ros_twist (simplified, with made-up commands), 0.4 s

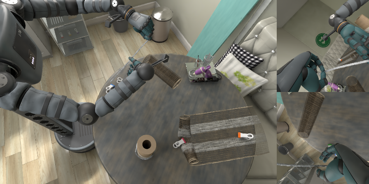R 505 -32 980, -25 94 -24, 18 -20 -96, 27, tips 15 26 124, 24 68 126, 6 67 125, -10 40 66, -22 39 59. L 611 27 1043, 51 -42 -75, -25 76 -60, 0, tips 18 -37 107, 20 -52 109, 6 -45 63, -10 -43 56, -22 -42 51. Camera 413 -503 1595, 12 44 -89, 97 -26 0

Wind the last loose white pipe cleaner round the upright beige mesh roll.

right_twist: {linear: {x: -0.012, y: 0.042, z: -0.011}, angular: {x: 0.00, y: 0.00, z: 0.00}}
right_gripper: {position: 0.027}
right_thumb: {thumb_x: 0.000, thumb_y: 0.000, thumb_z: 0.000}
right_index: {index_x: 0.000, index_y: 0.000, index_z: 0.000}
right_middle: {middle_x: 0.000, middle_y: 0.000, middle_z: 0.000}
right_ring: {ring_x: 0.000, ring_y: 0.000, ring_z: 0.000}
right_little: {little_x: 0.000, little_y: 0.000, little_z: 0.000}
left_twist: {linear: {x: 0.000, y: 0.001, z: 0.000}, angular: {x: 0.00, y: 0.00, z: 0.00}}
left_gripper: {position: 0.000}
left_thumb: {thumb_x: 0.000, thumb_y: 0.000, thumb_z: 0.000}
left_index: {index_x: 0.000, index_y: 0.000, index_z: 0.000}
left_middle: {middle_x: 0.000, middle_y: 0.000, middle_z: 0.000}
left_ring: {ring_x: 0.000, ring_y: 0.000, ring_z: 0.000}
left_little: {little_x: 0.000, little_y: 0.000, little_z: 0.000}
